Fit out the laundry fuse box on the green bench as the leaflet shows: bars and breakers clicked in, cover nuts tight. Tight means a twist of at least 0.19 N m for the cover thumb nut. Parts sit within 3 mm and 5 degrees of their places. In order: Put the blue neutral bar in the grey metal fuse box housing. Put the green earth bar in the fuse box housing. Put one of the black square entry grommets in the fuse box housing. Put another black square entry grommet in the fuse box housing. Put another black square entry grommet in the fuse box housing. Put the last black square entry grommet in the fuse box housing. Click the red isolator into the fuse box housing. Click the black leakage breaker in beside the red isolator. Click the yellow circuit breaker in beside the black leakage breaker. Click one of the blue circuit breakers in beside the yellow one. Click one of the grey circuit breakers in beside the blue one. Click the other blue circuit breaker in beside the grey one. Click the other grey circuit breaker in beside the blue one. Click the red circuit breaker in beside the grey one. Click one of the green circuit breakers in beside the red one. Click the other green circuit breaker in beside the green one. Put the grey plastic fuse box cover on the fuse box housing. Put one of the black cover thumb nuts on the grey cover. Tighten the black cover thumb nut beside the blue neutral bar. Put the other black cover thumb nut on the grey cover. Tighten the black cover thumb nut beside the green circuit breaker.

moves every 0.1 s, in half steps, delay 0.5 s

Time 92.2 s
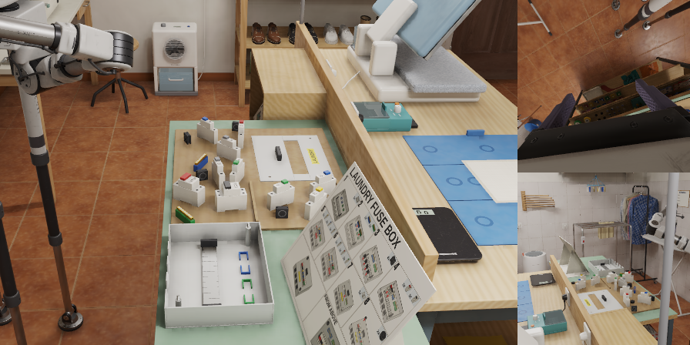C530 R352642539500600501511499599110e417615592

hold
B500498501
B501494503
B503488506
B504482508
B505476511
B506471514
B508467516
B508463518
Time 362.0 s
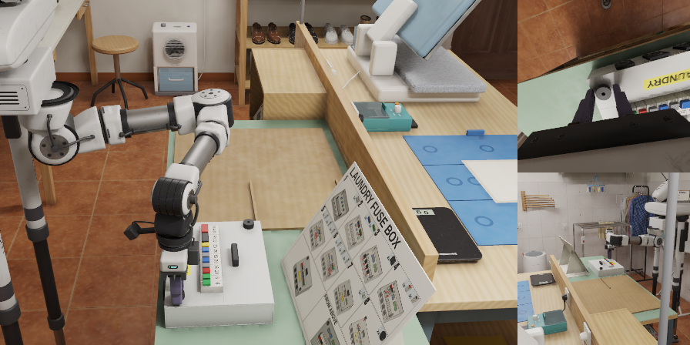C530 R466702477500600500473500596033e478639566

R500500500500378500500
R500500500498378500500
R500500500498378500500
R500500500498376500500
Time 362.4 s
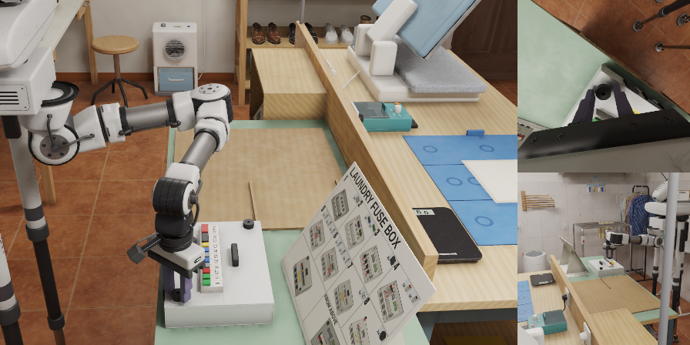C530 R466702477500600500408500540033e477636566

R500500500500376500500e498484498
R500500500498378500500
R500500500498378500500
R500500500498376500500
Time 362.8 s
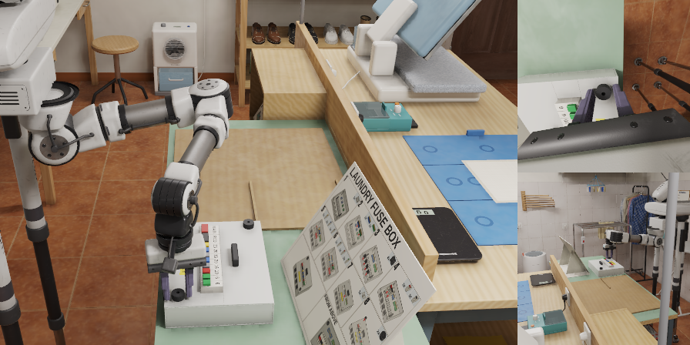C530 R466702477500600500406500465033e477633566

R500500500498376502500
R500500500500378502500
R500500500500378500500e495478494
R500500500500386500500
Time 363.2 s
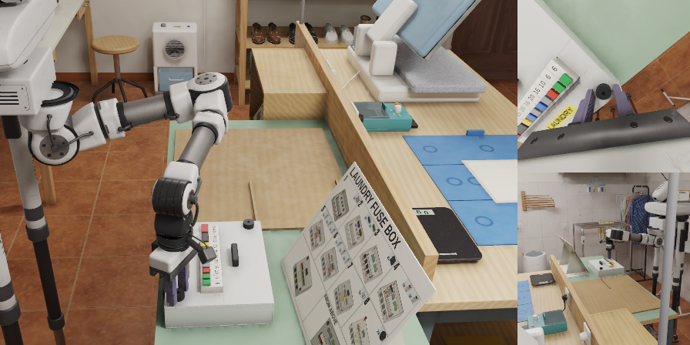C530 R466702477500600500478500402033e476628566

R500500500498426500500
hold
R500500500500496500500
hold
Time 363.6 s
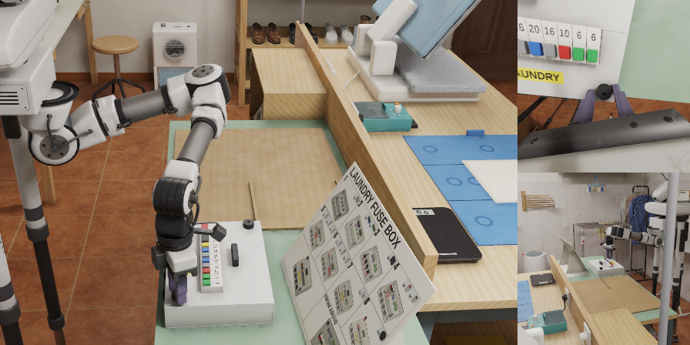C530 R466702477500600500562500422033e475623565

R500500500500500500467
hold
hold
hold
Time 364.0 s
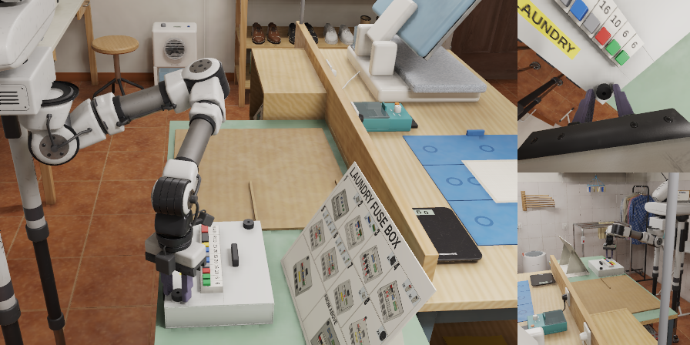C530 R466702477500600500590500456033e474622565

R500500500500508500500
R500500500502550500500
R500500500502594500500
R500500500502618500500
R500500500500622500500
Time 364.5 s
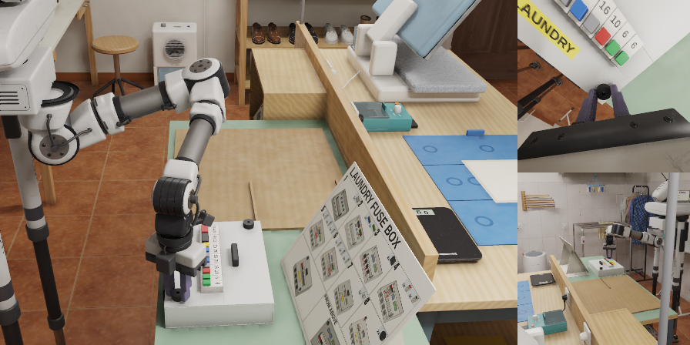C530 R466702477500600500590500456025e474622565

R500500500502622500500
R500500500502622500500
R500500500502624500500
R500500500502624500500e506528503
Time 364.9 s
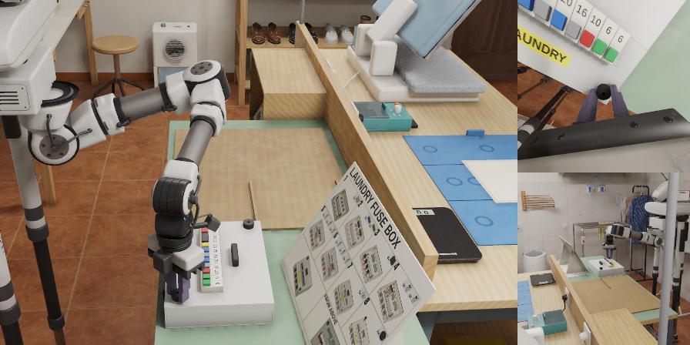C530 R466702477500600500562500421025e475625565

R500500500502622500500
R500500500502622500500
R500500500502622500500
R500500500502624498500
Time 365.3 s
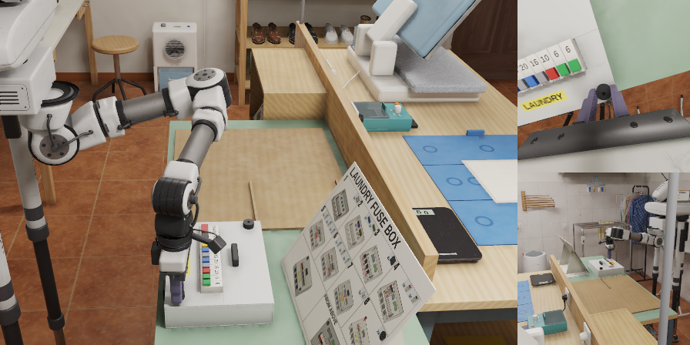C530 R466702477500600500478500402025e476629566

R500500500502624498500
R500500500502624498500
R500500500502622498500
R500500500502622498500
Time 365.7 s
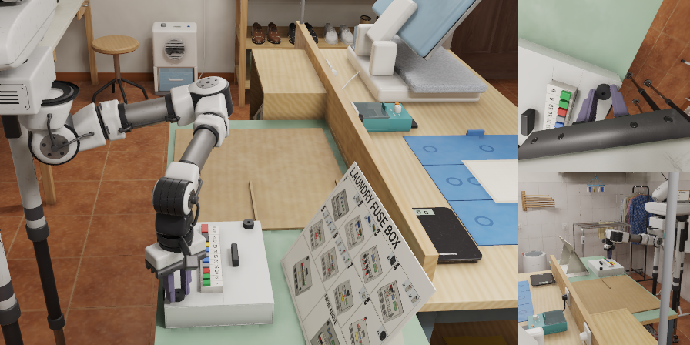C530 R466702477500600500411500455024e477634566

R500500500500622500500e502520498
R500500500500624500500
R500500500500624500500
R498500500502624498500
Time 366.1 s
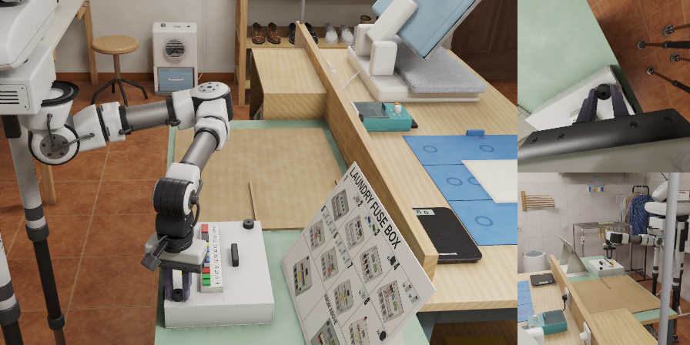C530 R466702477500600500409500541024e478637566

R498500500502622498500
R498500500502622500500
R498500500502622500500
R500500500502624500500
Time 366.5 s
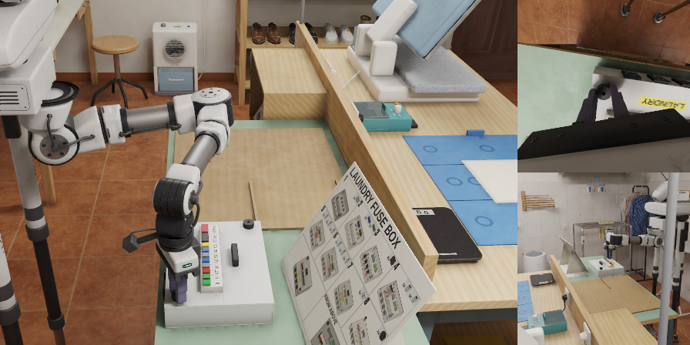C530 R466702477500600500474500597024e478640567

R500500502502624500500
R500500502502614500500e502516496
R500500500502574498500
hold
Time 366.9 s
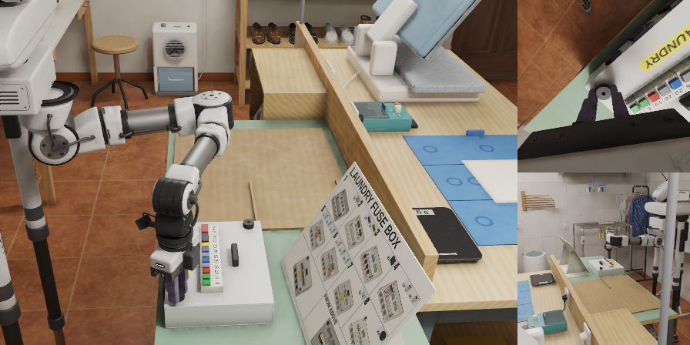C530 R466702477500600500558500581024e478642567

hold
hold
R500500502502500500510
R500500502502500500509
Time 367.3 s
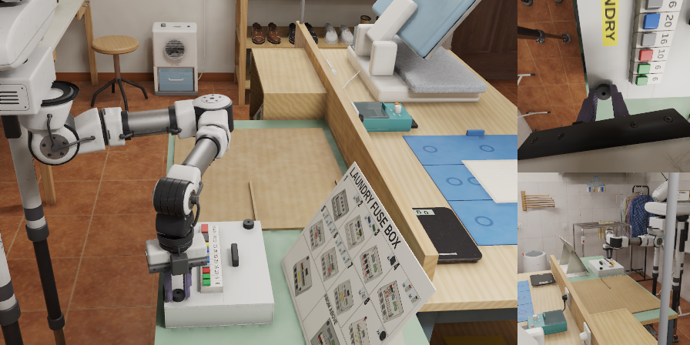C530 R466702477499600499599501512024e478645567

hold
hold
hold
R500500500
R500500498500492500500
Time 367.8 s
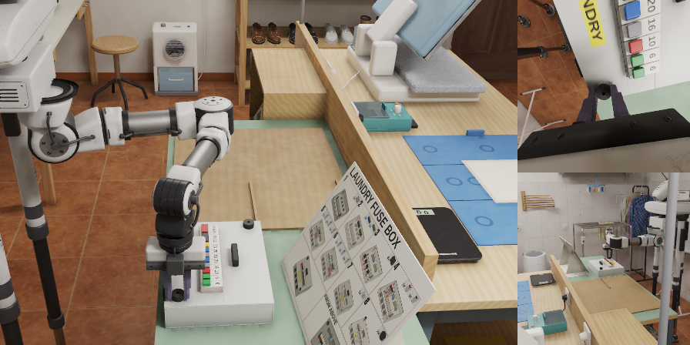C530 R466702477499600500600501506024e478645566

R500500498498452500500
R500500500498406500500
R500500502500382500500
R500500500500378500500
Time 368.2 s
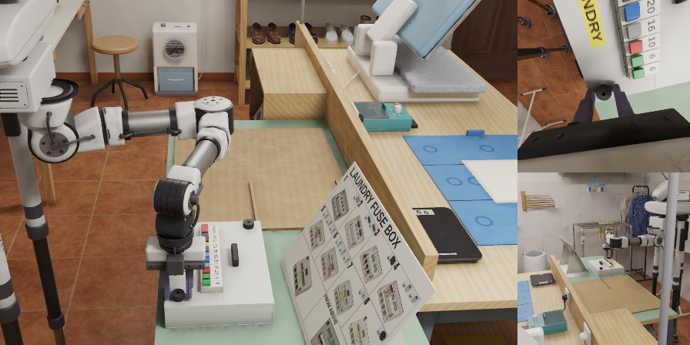C530 R466702477500600500600500507033e478644566

R500500500500378500500e500494502
R500500500498376500500
R500500500498376500500
R500500500498378500500
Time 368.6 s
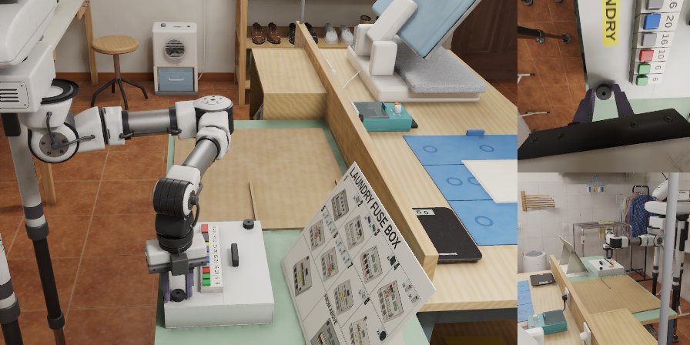C530 R466702477500600500587500549033e478643567

R500500500498378500500e500498498
R500500500498376502500
R500500500498376502500
R500500500500378500500
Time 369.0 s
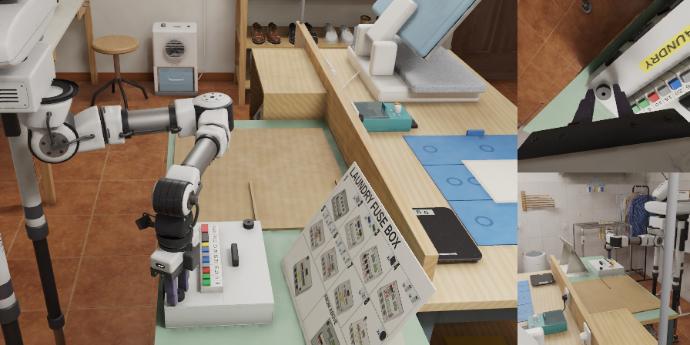C530 R466702477500600500517500599033e478641566

R500500500500378500500
R500500500498378500500
R500500500498376500500
R500500500498376500500
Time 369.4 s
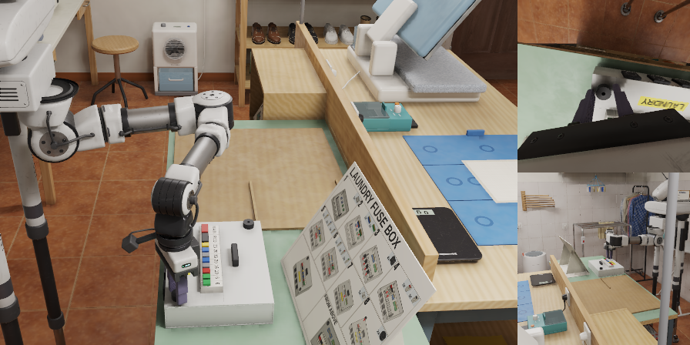C530 R466702477500600500443500582033e478641567

R500500500498378500500
R500500500498378500500
R500500500500378502500e500494498
R500500500500378502500
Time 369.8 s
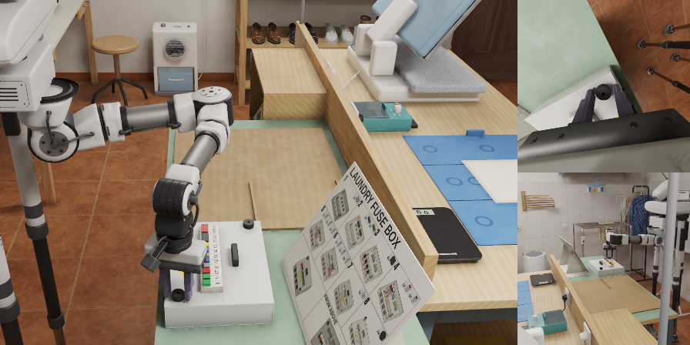C530 R466702477500600500400500497033e478637566

R500500500498378500500
R500498500498376500500
R498500500498376500500
R500500500500378500500
